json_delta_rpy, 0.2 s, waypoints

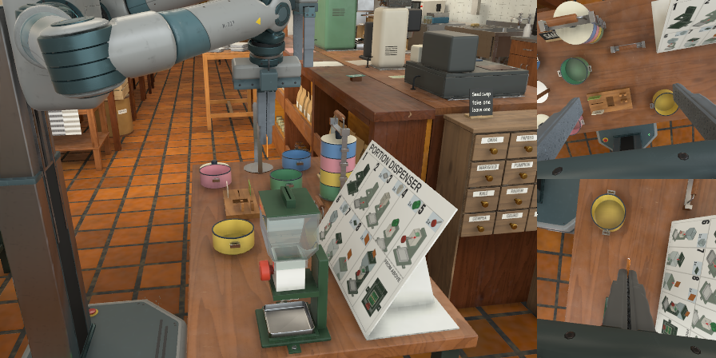R 526 -404 341, 0 21 -98, 100 1 0, 1. L 663 -104 458, 0 0 -100, 0 -100 0, 128. Base. Camera 418 -1348 624, 11 92 -37, 99 -12 -2

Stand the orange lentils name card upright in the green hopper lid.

{"right": {"position": {"x": 5.2, "y": -73.2, "z": 5.6}, "rotation": {"roll": -0.4, "pitch": -0.1, "yaw": -0.1}, "grip": 0.00}, "left": {"position": {"x": 0.1, "y": 0.1, "z": 0.0}}, "base": {"forward": 0.0, "left": -0.1, "turn_left": 0.0}}
